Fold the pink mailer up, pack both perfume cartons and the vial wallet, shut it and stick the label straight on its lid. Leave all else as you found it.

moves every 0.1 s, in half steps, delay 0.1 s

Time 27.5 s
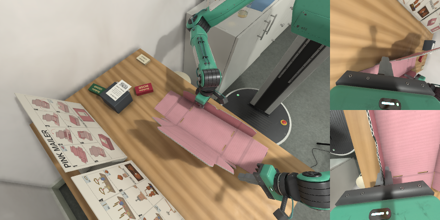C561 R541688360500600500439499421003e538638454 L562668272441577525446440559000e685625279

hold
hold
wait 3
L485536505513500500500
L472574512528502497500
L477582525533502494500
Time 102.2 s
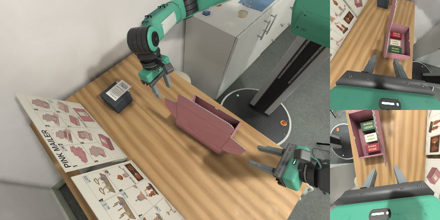C561 R495632345522596486438503421051e518600437 L568639285445570545562499578050e691589263

hold
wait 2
R508522498 L489518514501496497500
R512548496502500499495 L478536527503492496496
R513558495504500498500 L472544532503490496500
R511552495502500499487 L473538530501492497492
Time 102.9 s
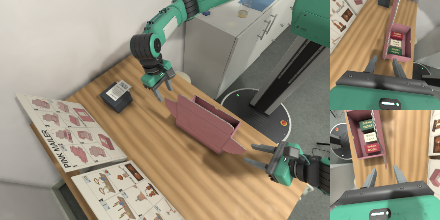C561 R497641344523596487438504421046e519604436 L564646289444571544558496581046e687592265

R512546496 L477534525
R513538498 L479528520e470514511
R510522497 L488516513
hold
hold
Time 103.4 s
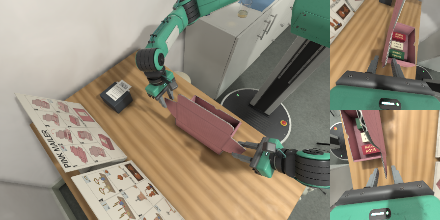C561 R498650343523596487439504421038e521608436 L559652294444571543557496582038e681594266

R503496501500500500488 L504498498500500500488
hold
hold
hold
R503496501500500500474 L503496501501500502474
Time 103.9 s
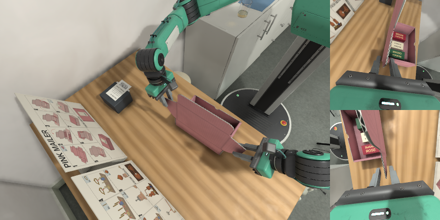C561 R498649343523596487439505421026e521608436 L559652293444571543557496582026e681594266

hold
L503498501
R503498501 L503498501
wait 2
R510498506499518503500e498500514 L505498506497484499500
R516498510499536503500 L508500512496468500500
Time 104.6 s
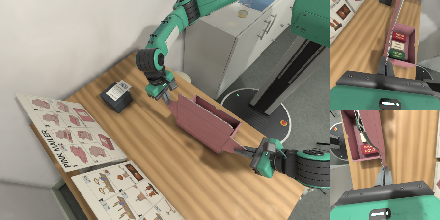C561 R499649343522596486435504425002e520608438 L559652293442571540554496584002e682593266

R521498514497544504500 L509500518496462500500
R522498511497544504500 L509500518497462499500
R519498511497544504500 L509500518497464499500e492458497
R521498510499544503500 L507500519497464499500e494494501
R522498511496546502500 L506502521498460501500e496534505
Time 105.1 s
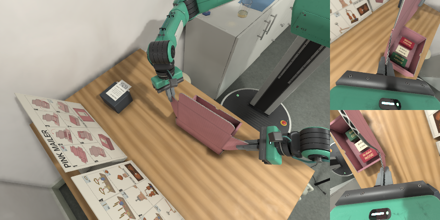C561 R503649346512597477410501457002e521610449 L561652297431571515521500598002e684583264

R525500510495548503500 L506502524496456502500
R527500509493550504500 L502504526496452505500
R526500507492552502500 L498504528496448506500
R528502506492552502500 L498504528496448506500
R528502506492552502500 L498504526496448506500e448554531
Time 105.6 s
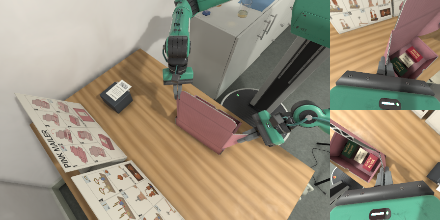C561 R509650349496595470400496503002e523613457 L562652303429567479475504597002e680602268

R529502503491552500500 L496504522498448505500
R527502500489552501500 L493504522499448507500
R527502495489552501500 L493504522498448510500
R527502495487550500500 L493504522498450510500
R527506500483542502500 L496506522496456513500e440538551
